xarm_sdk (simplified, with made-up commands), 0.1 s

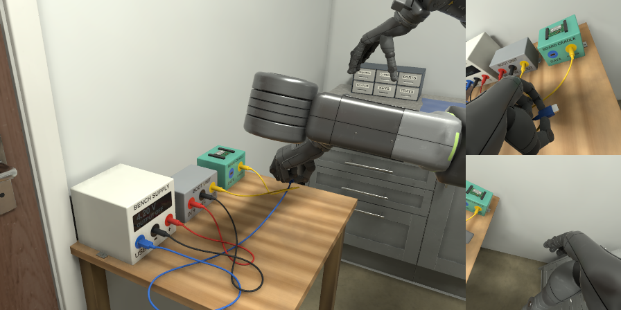R 433 -57 303, 0 0 -100, 100 0 0, 96, tips 15 -12 123, 21 106 124, 4 106 125, -13 107 122, -28 104 102. L 466 190 60, 10 -11 -99, -75 -66 0, 4, tips 18 -33 106, 19 -59 108, 6 -44 63, -10 -42 56, -22 -41 51. Base. Camera -91 867 501, 69 -61 -39, -66 -75 1
right.set_servo_cartesian([433.5, -56.8, 303.0, -179.8, 0.2, 90.0])
right.set_gripper_position(850)
right.move_thumb(15.0, -12.0, 123.1)
right.move_index(21.1, 105.6, 124.2)
right.move_middle(4.0, 106.3, 125.3)
right.move_ring(-12.5, 106.7, 121.6)
right.move_little(-28.1, 104.4, 102.2)
left.set_servo_cartesian([465.8, 189.9, 60.1, 180.0, -8.4, -48.9])
left.set_gripper_position(32)
left.move_thumb(17.9, -33.2, 106.4)
left.move_index(19.0, -59.5, 108.3)
left.move_middle(6.2, -44.1, 62.9)
left.move_ring(-9.9, -42.2, 56.3)
left.move_little(-21.8, -41.5, 51.5)
base.move(0.0, 0.0, 0.0)

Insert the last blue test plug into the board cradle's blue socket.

right.set_servo_cartesian([433.1, -57.2, 303.2, -179.8, 0.1, 90.0])
right.move_thumb(14.9, -12.0, 123.1)
left.set_servo_cartesian([483.4, 192.5, 62.0, 179.9, -8.4, -31.9])
left.set_gripper_position(0)
left.move_thumb(19.8, -53.4, 93.9)
left.move_index(22.2, -39.4, 94.4)
left.move_middle(6.2, -44.3, 62.7)
left.move_ring(-9.9, -42.5, 55.6)
left.move_little(-21.5, -41.5, 51.5)
